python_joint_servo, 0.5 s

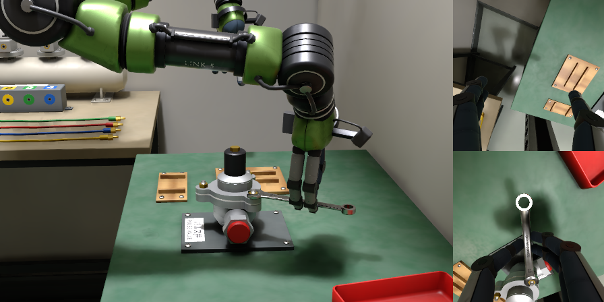R joints 4 10 74 39 -72 105, 543 -183 95, -3 1 -100, -45 -89 0, 7, tips 0 -14 145, 12 10 146, -12 10 146. L joints 26 3 99 41 -106 90, 459 325 192, 0 -1 -100, 26 -97 1, 126, tips 0 75 145, 12 -73 147, -12 -74 147. Torso joints 815. Base. Camera 366 -1021 457, 6 95 -32, 100 -6 0
right.servo_j([0.066, 0.168, 1.295, 0.683, -1.254, 1.837])
right.gripper.move(0.007)
right.move_thumb(0.000, -0.014, 0.145)
right.move_index(0.012, 0.010, 0.146)
right.move_middle(-0.012, 0.010, 0.146)
left.servo_j([0.450, 0.045, 1.728, 0.722, -1.844, 1.563])
left.gripper.move(0.126)
left.move_thumb(0.000, 0.075, 0.145)
left.move_index(0.012, -0.073, 0.147)
left.move_middle(-0.012, -0.074, 0.147)
torso.move(0.815)
base.move(0.000, 0.000, 0.000)

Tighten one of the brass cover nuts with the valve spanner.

right.servo_j([0.110, 0.041, 1.450, 0.599, -1.082, 2.138])
right.gripper.move(0.000)
right.move_thumb(0.000, 0.008, 0.134)
right.move_index(0.012, -0.006, 0.138)
right.move_middle(-0.012, -0.009, 0.137)
left.servo_j([0.450, 0.043, 1.730, 0.722, -1.844, 1.563])
left.move_index(0.012, -0.074, 0.147)
left.move_middle(-0.012, -0.073, 0.147)
